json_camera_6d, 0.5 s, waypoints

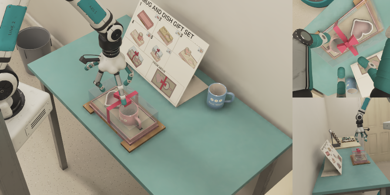R -121 -54 1635, -1 67 74, 77 -47 44, 75, tips 0 -46 147, 112 -36 130, 26 37 147, -27 37 147, -113 -37 129. Base. Camera 1402, 1 -67 -74
{"arm": {"position": [-0.121, -0.054, 1.635], "rotation": [-0.642, -0.570, 0.512, 0.767, -0.469, 0.439], "gripper": 0.075, "thumb": [0.000, -0.046, 0.147], "index": [0.112, -0.036, 0.130], "middle": [0.026, 0.037, 0.147], "ring": [-0.027, 0.037, 0.147], "little": [-0.113, -0.037, 0.129]}, "base": [0.000, 0.000, 0.000]}

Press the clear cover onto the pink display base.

{"done": true}
